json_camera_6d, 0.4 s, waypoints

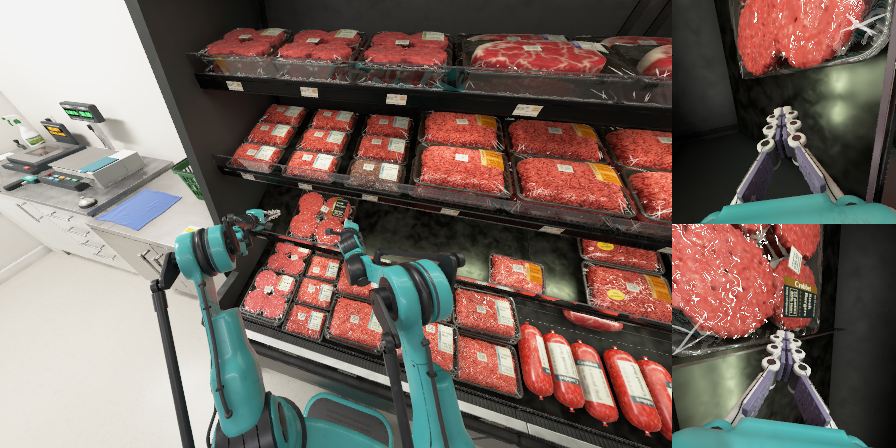R 51 -7 1002, 0 -32 95, 34 -89 -30, 0. L -285 -52 1065, 41 -25 88, 0 96 28, 0. Camera 1778, 0 -72 -69
{"right": {"position": [0.051, -0.007, 1.002], "rotation": [-0.939, -0.327, -0.107, 0.344, -0.888, -0.305], "gripper": 0.000}, "left": {"position": [-0.285, -0.052, 1.065], "rotation": [0.912, 0.111, -0.394, 0.002, 0.961, 0.276], "gripper": 0.000}}

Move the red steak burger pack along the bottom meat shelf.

{"right": {"position": [0.056, 0.002, 1.027], "rotation": [-0.939, -0.327, -0.107, 0.344, -0.888, -0.304], "gripper": 0.000}, "left": {"position": [-0.269, -0.063, 1.094], "rotation": [0.912, 0.111, -0.394, 0.002, 0.961, 0.276], "gripper": 0.000}}
